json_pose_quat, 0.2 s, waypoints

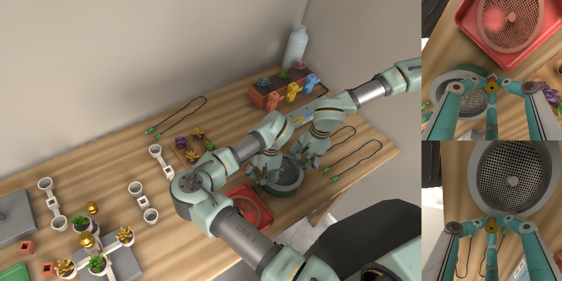R 463 -81 75, -1 0 -100, 99 -15 -1, 20, tips 0 -18 146, 17 7 146, -15 9 146. L 469 87 75, 0 0 -100, 14 99 0, 20, tips 0 18 146, 15 -10 146, -15 -9 146. Base. Camera 94 461 918, 54 -27 -80, -41 -91 3
{"right": {"position": [0.463, -0.081, 0.075], "rotation": [0.001, -0.759, -0.651, 0.002], "gripper": 0.020, "thumb": [0.000, -0.018, 0.146], "index": [0.017, 0.007, 0.146], "middle": [-0.015, 0.009, 0.146]}, "left": {"position": [0.469, 0.087, 0.075], "rotation": [0.001, -0.071, -0.997, 0.001], "gripper": 0.020, "thumb": [0.000, 0.018, 0.146], "index": [0.015, -0.010, 0.146], "middle": [-0.015, -0.009, 0.146]}, "base": [0.000, 0.000, 0.000]}

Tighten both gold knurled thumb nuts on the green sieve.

{"right": {"position": [0.463, -0.081, 0.076], "rotation": [-0.002, -0.911, -0.412, 0.001], "gripper": 0.005, "thumb": [0.000, -0.008, 0.142], "index": [0.002, 0.003, 0.139], "middle": [-0.002, 0.000, 0.139]}, "left": {"position": [0.470, 0.086, 0.076], "rotation": [0.002, -0.351, -0.936, 0.001], "gripper": 0.005, "thumb": [0.000, 0.006, 0.140], "index": [0.000, 0.002, 0.138], "middle": [0.000, -0.001, 0.138]}}
